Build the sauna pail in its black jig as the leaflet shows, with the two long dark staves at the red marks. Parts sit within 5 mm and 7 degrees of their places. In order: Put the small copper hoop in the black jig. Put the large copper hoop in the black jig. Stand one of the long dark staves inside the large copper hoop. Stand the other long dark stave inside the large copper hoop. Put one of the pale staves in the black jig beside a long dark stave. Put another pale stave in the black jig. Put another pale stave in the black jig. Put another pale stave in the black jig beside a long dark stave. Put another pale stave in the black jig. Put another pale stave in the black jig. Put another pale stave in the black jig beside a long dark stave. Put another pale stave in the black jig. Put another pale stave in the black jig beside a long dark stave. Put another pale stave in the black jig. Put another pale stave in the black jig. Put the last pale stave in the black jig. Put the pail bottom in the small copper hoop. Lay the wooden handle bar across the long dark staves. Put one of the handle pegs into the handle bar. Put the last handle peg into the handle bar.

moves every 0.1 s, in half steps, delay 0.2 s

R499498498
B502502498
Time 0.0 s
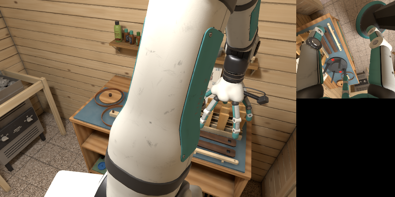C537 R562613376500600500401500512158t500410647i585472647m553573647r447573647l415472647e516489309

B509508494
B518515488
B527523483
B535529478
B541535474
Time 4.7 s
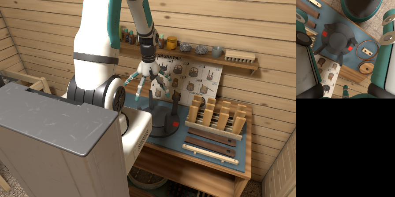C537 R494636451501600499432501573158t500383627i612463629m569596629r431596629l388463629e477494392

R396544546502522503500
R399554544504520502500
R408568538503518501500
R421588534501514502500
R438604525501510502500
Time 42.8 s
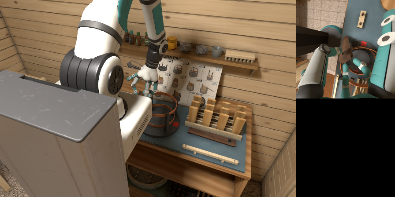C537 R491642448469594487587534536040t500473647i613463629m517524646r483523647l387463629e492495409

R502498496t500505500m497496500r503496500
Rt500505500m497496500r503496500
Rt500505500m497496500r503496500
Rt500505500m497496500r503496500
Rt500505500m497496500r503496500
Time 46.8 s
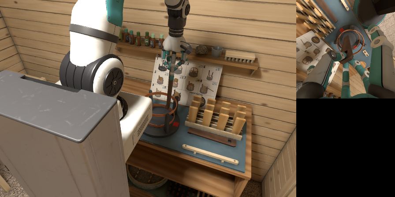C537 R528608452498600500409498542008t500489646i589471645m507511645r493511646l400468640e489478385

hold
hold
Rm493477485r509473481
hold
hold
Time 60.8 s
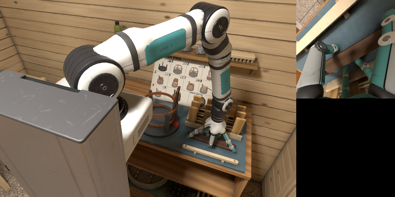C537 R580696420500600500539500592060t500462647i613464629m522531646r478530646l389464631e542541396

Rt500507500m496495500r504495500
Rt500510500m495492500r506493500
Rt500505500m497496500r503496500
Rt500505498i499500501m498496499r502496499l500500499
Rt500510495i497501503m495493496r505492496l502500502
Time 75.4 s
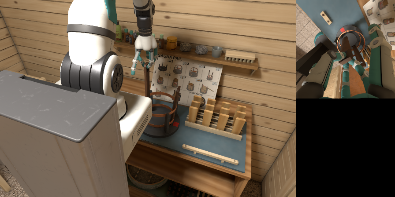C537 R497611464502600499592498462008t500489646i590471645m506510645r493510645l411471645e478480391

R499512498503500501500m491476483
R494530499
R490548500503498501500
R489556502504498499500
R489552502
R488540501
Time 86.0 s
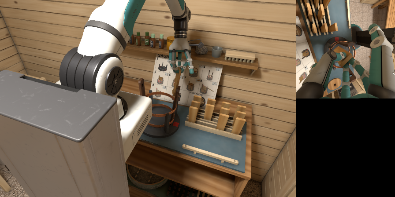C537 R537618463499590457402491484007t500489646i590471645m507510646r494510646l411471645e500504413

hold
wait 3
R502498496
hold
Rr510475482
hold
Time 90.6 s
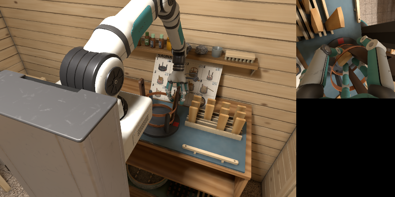C537 R536657459494590458400491496037t500473647i555483650m515521646r485521646l389464630e507527423

R515408497i495501498
R519388497500504500500i496501498
R524380496500512500500
R527398489503534501500
R528424481507558503500
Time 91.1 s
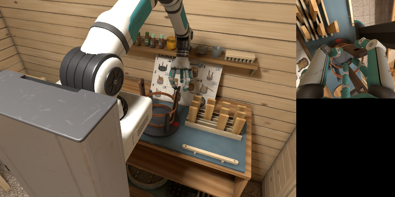C537 R540633459492591459400491500037t500473647i547484647m515522646r485521646l389464630e506511416

R528454476508574502500
R526474475510582500500
R524486472512584499500
R524488472512584497500
R523492473511584495500
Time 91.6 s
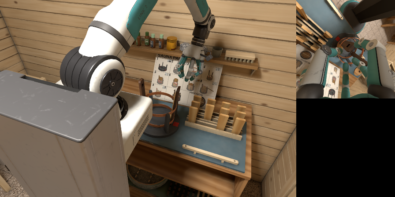C537 R546621454471594480422489561037t500473647i547484647m515522646r485521646l389464630e512502403

R520498472510584493500
R520510472509584492500
R520522472506582491500
R521536471506580491500
R521550474505574489500
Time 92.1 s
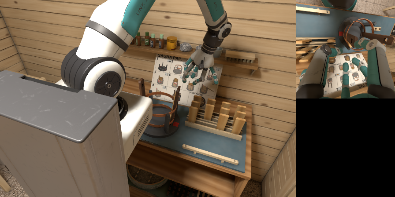C537 R552622449473596510481485597037t500473647i547484647m515522646r485521646l389464630e513494392

R516566477503560491500
R510576483501546494500
R507580488501528497500
R503578493501510497500
R501562497501502497500
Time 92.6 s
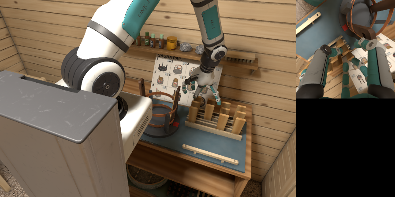C537 R557639444489597523536482592037t500473647i547484647m515522646r485521646l389464630e517495390

R499542498
R498520497
hold
hold
hold
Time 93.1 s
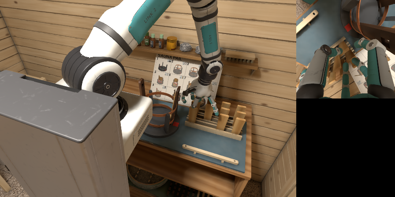C537 R557652443491597524537481591037t500473647i547484647m515522646r485521646l389464630e522503395

hold
hold
hold
R497498499
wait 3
R499512503
R501528504
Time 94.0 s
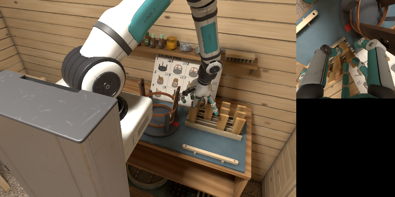C537 R557651443491597524537481591037t500473647i547484647m515522646r485521646l389464630e522503395

R502538506
R503540508502502499500
R500538507
R500530507
R499518503
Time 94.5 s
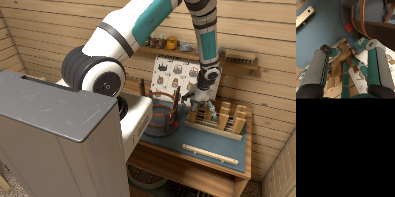C537 R558661446491597524538481591037t500473647i547484647m515522646r485521646l389464630e526511399

hold
hold
hold
Rt500510500m496494501r504494501
Rt500511502
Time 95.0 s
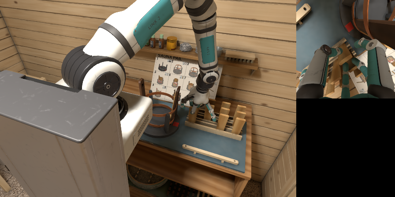C537 R558664446491597524538481591037t500473647i547484647m515522646r485521646l389464630e527513400

Rt500511501m495493500r505493500
Rt500509499m493490497r507491497
Rm493490495r507490495
Rm493490495r507490495
Rt500506497m493489494r507489494
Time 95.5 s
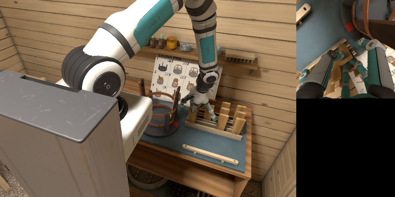C537 R558664446491597524538481591012t500487648i547484647m508512646r492512646l389464630e527513400

Rt500510496m493489494r507489494
Rt500514494m492488493r507489493
Rt500518491m492489492
Rt500521488
Rt500524485
hold
R499492498
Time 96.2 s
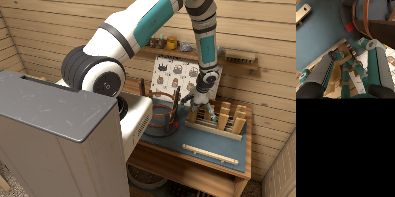C537 R558664446491597524538481591008t500487649i547484647m506509646r493509646l389464630e527513400

R499476498
R501454497
R499430496
R498408497
R498386497
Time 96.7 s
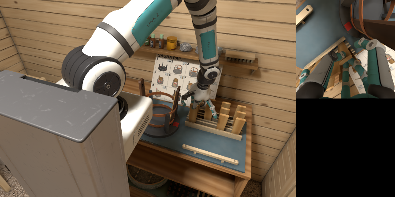C537 R558655446491597524538481590008t500488648i547484647m506510646r493510646l389464630e523506397

R499372498
R498366501500496500500
R496380508497484499500
R493418522497456499500
R491456537497432499500
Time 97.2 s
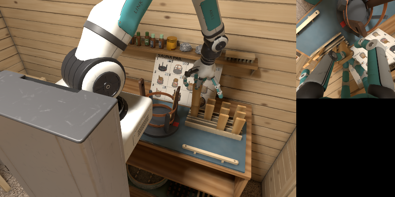C537 R558625446492597524536480591008t500488648i547484647m506510646r493510646l389464630e512490387

R491482547496420501500
R489494548496416501500
R488498547497414499500
R484498544497416499500
R481498540497416499500
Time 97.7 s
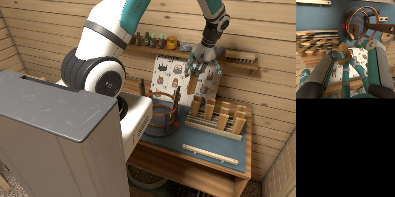C537 R555616457480597511471484594008t500488648i547484647m506510646r493510646l389464630e510491392

R476498536498416497500
R471500532498416497500
R464500525498414497500
R457502519501414497500
R454502514501416497500
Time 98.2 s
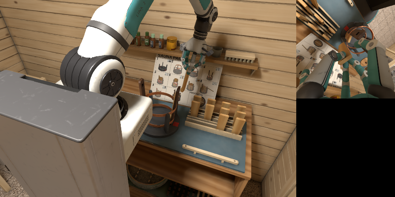C537 R549616467481598491411487544008t500488648i547484647m506510646r493510646l389464630e509499403

R452502511499416496500
R453502510499420496500
R458500509501428497500
R466500506501438497500
R476500504501456497500
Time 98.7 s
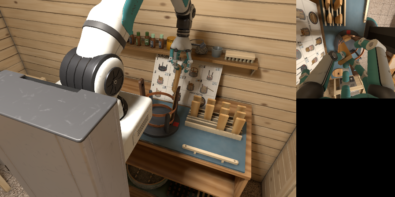C537 R536617471498598481408490463008t500488648i547484647m506510646r493510646l389464630e499498408

R487500502500474500500
R494498499
R499498498500498500500
R501498497
hold
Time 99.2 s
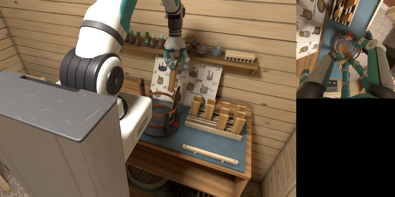C537 R532618472503598481419491442008t500488648i547484647m506510646r493510646l389464630e495497409

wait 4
R502498496
hold
hold
hold
R501514494
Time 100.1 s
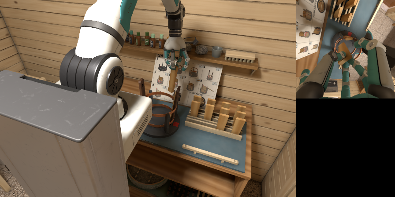C537 R532618472503598481419491443008t500488648i547484647m506510646r493510646l389464630e496497409

R501530494
R503544493501502502500
R504552495
R503560493498502501500
R501562494498504501500
